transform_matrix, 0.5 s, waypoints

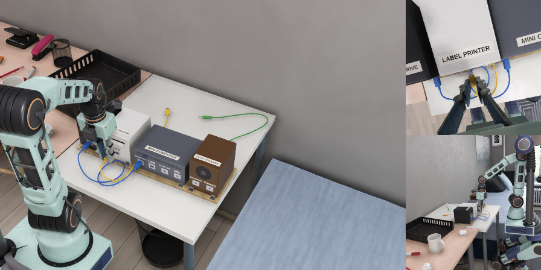R 325 74 820, 13 1 -99, 4 -100 0, 16. Base. Camera -449 -637 1815, 67 32 -66, 46 -89 4
matrix: 0.991 0.038 0.130 0.325 0.038 -0.999 0.008 0.074 0.130 -0.003 -0.992 0.820; gripper: 0.016
base: 0.000 0.000 0.000

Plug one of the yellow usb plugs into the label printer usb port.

matrix: 0.991 0.037 0.130 0.333 0.037 -0.999 0.007 0.067 0.130 -0.002 -0.991 0.819; gripper: 0.009
